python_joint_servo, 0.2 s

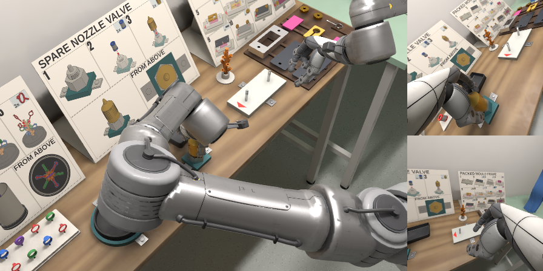R joints 80 40 -50 123 -128 102 -62, 534 15 1042, 18 43 -89, 93 -38 0, 19, tips 15 26 134, 17 76 135, 7 47 81, -10 44 71. L joints 104 82 -114 117 -114 38 -121, 562 283 919, 0 1 -100, -98 20 0, 45, tips 14 -20 134, 25 -81 135, 7 -81 135, -11 -44 71. Torso joints 657. Camera -91 665 1887, 53 -33 -78, -53 -85 0
right.servo_j([1.390, 0.701, -0.881, 2.144, -2.232, 1.779, -1.087])
right.gripper.move(0.019)
right.move_thumb(0.015, 0.026, 0.134)
right.move_index(0.017, 0.076, 0.135)
right.move_middle(0.007, 0.047, 0.081)
right.move_ring(-0.010, 0.044, 0.071)
left.servo_j([1.807, 1.427, -1.990, 2.045, -1.988, 0.662, -2.113])
left.gripper.move(0.045)
left.move_thumb(0.014, -0.020, 0.134)
left.move_index(0.025, -0.081, 0.135)
left.move_middle(0.007, -0.081, 0.135)
left.move_ring(-0.011, -0.044, 0.071)
torso.move(0.657)

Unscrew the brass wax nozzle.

right.servo_j([1.390, 0.700, -0.881, 2.144, -2.232, 1.780, -1.087])
right.move_thumb(0.014, 0.026, 0.134)
right.move_middle(0.007, 0.047, 0.080)
right.move_ring(-0.010, 0.044, 0.072)
left.servo_j([1.806, 1.429, -1.991, 2.045, -1.988, 0.657, -2.109])
left.gripper.move(0.044)
left.move_thumb(0.014, -0.022, 0.134)
left.move_index(0.025, -0.080, 0.135)
left.move_middle(0.007, -0.080, 0.135)
left.move_ring(-0.011, -0.043, 0.070)
